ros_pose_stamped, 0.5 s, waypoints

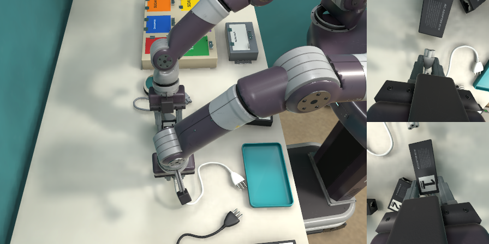R 575 9 864, 2 31 -95, 100 -9 -1, 46. L 579 158 862, -1 -18 -98, -100 4 1, 23. Camera 599 512 1644, -7 -55 -83, -99 14 -1
right_pose: {position: {x: 0.5747, y: 0.0086, z: 0.8645}, orientation: {x: -0.729, y: -0.666, z: -0.115, w: 0.110}}
right_gripper: {position: 0.0455}
left_pose: {position: {x: 0.5790, y: 0.1581, z: 0.8622}, orientation: {x: 0.689, y: -0.719, z: 0.059, w: 0.066}}
left_gripper: {position: 0.0229}

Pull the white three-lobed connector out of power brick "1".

right_pose: {position: {x: 0.5135, y: -0.0244, z: 0.8799}, orientation: {x: -0.903, y: -0.419, z: -0.078, w: 0.056}}
right_gripper: {position: 0.0356}
left_pose: {position: {x: 0.5753, y: 0.1541, z: 0.8648}, orientation: {x: 0.678, y: -0.730, z: 0.056, w: 0.064}}
left_gripper: {position: 0.0000}
